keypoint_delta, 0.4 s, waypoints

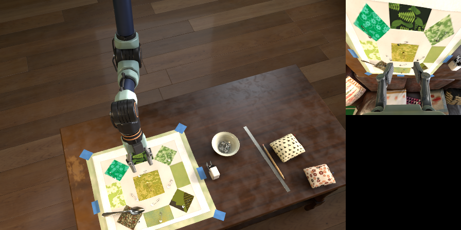R -108 1041 485, 16 93 -32, 89 0 45, 50. Base. Camera 1144, 0 83 55, 100 0 0

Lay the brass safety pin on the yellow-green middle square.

R495486509491500497509499506 B500500500
